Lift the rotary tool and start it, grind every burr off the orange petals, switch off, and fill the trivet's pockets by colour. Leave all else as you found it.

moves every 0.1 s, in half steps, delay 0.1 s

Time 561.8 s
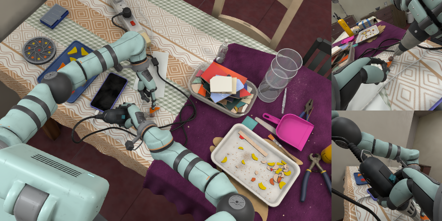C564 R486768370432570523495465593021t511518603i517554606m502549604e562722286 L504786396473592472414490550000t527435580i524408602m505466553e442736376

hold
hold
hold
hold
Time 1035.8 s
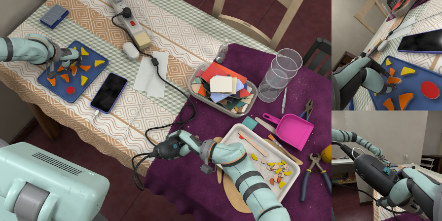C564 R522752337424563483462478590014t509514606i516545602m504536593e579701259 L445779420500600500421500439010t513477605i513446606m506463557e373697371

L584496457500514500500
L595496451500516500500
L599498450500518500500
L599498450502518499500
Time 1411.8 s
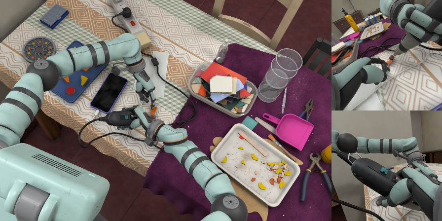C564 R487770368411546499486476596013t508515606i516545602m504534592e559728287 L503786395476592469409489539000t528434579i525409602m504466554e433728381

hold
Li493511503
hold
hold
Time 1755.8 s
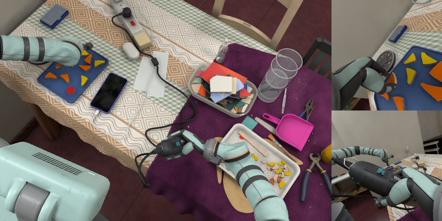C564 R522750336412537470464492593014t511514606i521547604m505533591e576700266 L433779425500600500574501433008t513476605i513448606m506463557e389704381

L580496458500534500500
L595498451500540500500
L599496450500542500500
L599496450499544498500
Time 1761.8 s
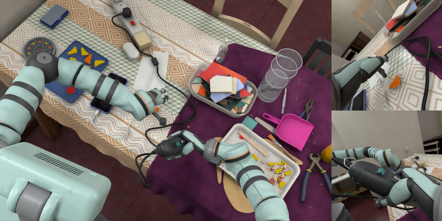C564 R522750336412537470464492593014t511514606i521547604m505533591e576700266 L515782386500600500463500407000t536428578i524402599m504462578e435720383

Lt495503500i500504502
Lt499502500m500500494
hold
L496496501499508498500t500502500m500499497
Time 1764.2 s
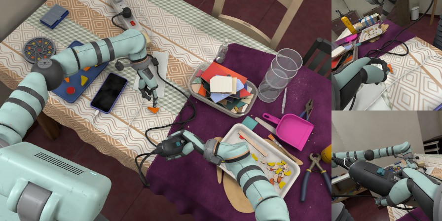C564 R522750336412537470464492593014t511514606i521547604m505533591e576700266 L504781396472592472412487545000t528435579i524408602m505466554e437727381

hold
hold
hold
hold
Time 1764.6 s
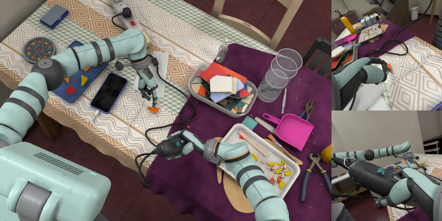C564 R522750336412537470464492593014t511514606i521547604m505533591e576700266 L504781396472592473412486545000t528435579i524408602m505466554e437727381

hold
hold
R494496502502502499500 L499506496500498500500
R488498508502504499500 L500514497500494500500
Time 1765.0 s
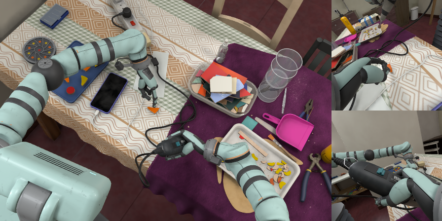C564 R522750336412537470464492593014t511514606i521547604m505533591e576700266 L504781396472592473412486545000t528435579i524408602m505466554e437727381

R480500517501508502500 L499518498500494500500
R472502526501510502500 L497518497501496502500
R468504530503512500500 L497514497
R468504530504512502500 L497512497500498500500
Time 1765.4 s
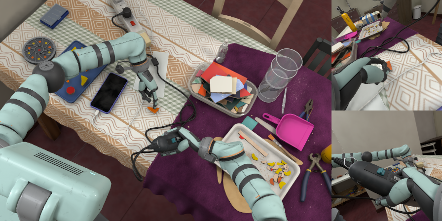C564 R519751341410536474469491595014t511514606i521547604m505533591e576702268 L505786396472592472410486542000t528435579i525407602m505466554e437729380

R468506530504514502500 L496514495
R468506533503514500500 L496516495i497502501
R468506533501514502500 L499516496i496503501
R469506532503514503500 Li496504502
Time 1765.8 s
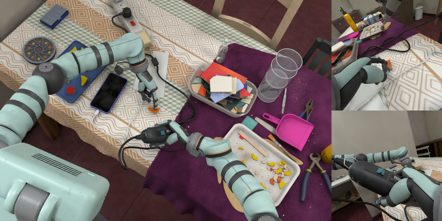C564 R511753348408536483478488597014t511514606i521547604m505533591e574707272 L504787396475592470409488541000t528435579i528405601m505466554e437730380

R469504532504514502500
R469504532504514502500
R468504530504512502500 Li493506503
R468504533503512500500
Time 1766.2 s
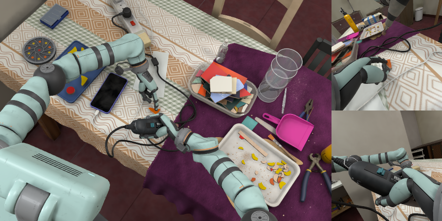C564 R504755356406534493488486598014t511514606i521547604m505533591e572713275 L505787396475592469409489541000t528435579i530403600m505466554e438730379

R469504532503514500500 Li492507503
R471506527503512500500 Li491509504
R478506521503508500500
R485504516501506502500 Li490509504
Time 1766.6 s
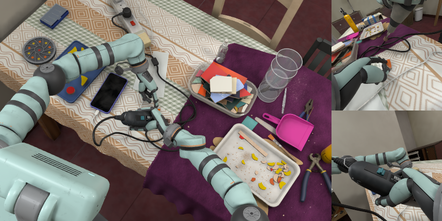C564 R497757363406533502496484599014t511514606i521547604m505533591e568719279 L505787396475592469410489541000t528435579i529403600m505466554e438730379

R489504512500504500500 L495510497i490510504
R494504508 Li490511504
R494504508 Li489512504
R494506508 Li489513504
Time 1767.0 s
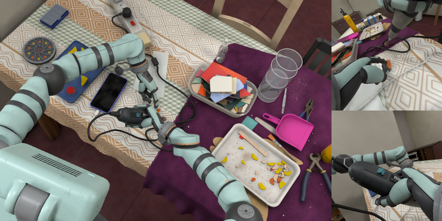C564 R494759366405532504499484599014t511514606i521547604m505533591e566723282 L505787395475592469410490542000t528435579i528404600m505466554e438730379

R494506508 Li489514504
R494506508 Li489515504
R494506508 Li488515504
R494504508
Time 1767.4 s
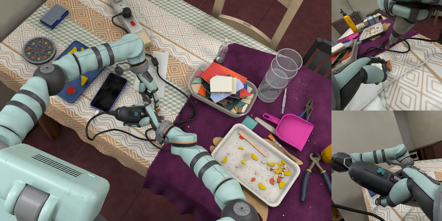C564 R493761368405532504499483599014t511514606i521547604m505533591e564725283 L505787395476592469410490542000t528435579i526405600m505466554e438730379

R494504508
R494506508
R494506508 Li489515504
R494504508
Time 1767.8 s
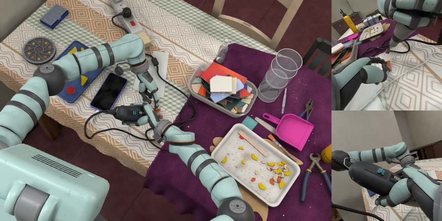C564 R492763369405532504499483599014t511514606i521547604m505533591e562726285 L505787395476592469410490542000t528435579i525405600m505466554e438730379

R497502505 Li488516505
R497500503
R498498501 Li490517505
Li491518504
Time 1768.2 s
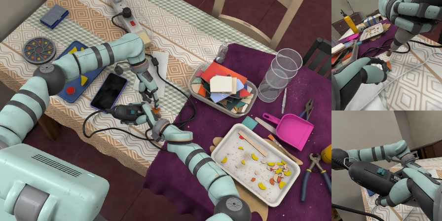C564 R490764371405532504499483599014t511514606i521547604m505533591e561727286 L505786395476592469410491542000t528435579i523406601m505466554e438730379

Li491518504
hold
Li492518504
hold
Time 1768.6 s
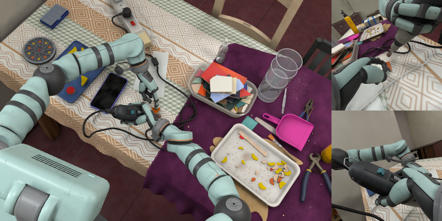C564 R491764371405532504499483599014t511514606i521547604m505533591e561727286 L505786395476592469410491542000t528435579i523407602m505466554e438730379

R501498502 Li492518504
hold
Li493519504
hold
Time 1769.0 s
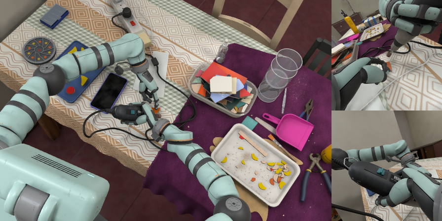C564 R491765371405532504499483599014t511514606i521547604m505533591e561727286 L505786395476592469410491542000t528435579i523407602m505466554e438730380

hold
hold
R500496503 Li493519504
R500502506
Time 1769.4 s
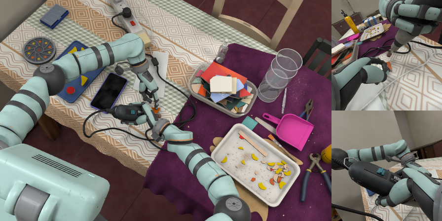C564 R491765371405532504499483599014t511514606i521547604m505533591e561727286 L505786395476592469410491542000t528435579i523407602m505466554e438730380

R498508510500500497500
R496510511
R495508512 Li494519504
R494506508499500498500
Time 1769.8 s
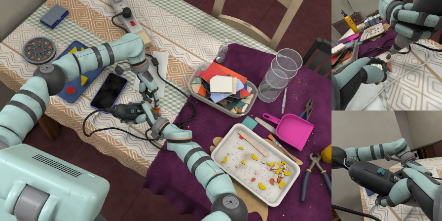C564 R490767373406533504499483599014t511514606i521547604m505533591e558729288 L505786395476592469409491541000t528435579i523407602m505466554e438730380

hold
R498498501
R498498501 Li493520504
hold
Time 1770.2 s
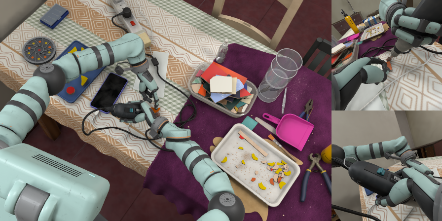C564 R490768374406533504499484599014t511514606i521547604m505533591e557729289 L506786395476592469409491541000t528435579i524407602m505466554e438730380

hold
Li494520504
hold
hold
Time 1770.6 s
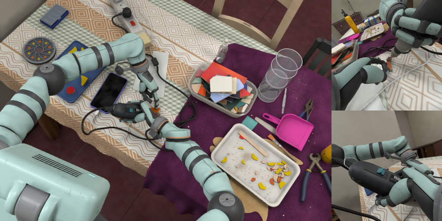C564 R490768374406533504499484599014t512514606i521547604m505533591e557729289 L506786395476592469409490541000t528435579i524407602m505466554e438730380

R498496501
R498494501
hold
R497496500
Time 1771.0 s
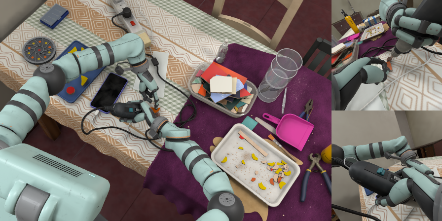C564 R489768374406533504499484599014t512514606i521547604m505533591e557729289 L506786395476592469409490541000t528435579i524408602m505466554e438730380

hold
hold
R499498498
R497498497
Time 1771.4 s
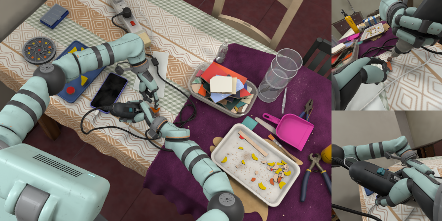C564 R489768374406533505499484599014t512514606i521547604m505533591e557729289 L506786395476592469409490541000t528435579i524408602m505466554e438730380

hold
hold
R500496500
R499496498
